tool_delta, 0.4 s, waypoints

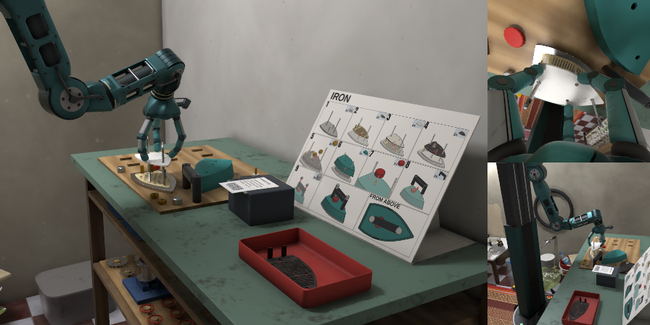R -212 350 1382, -2 100 -1, 37 -1 -93, 75, tips 0 -54 153, 22 13 152, -50 29 152. Base. Camera 440, 0 26 96, 100 -1 0

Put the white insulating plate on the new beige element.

R501500525500500500485t500506500i490494496m509495500 B500500500
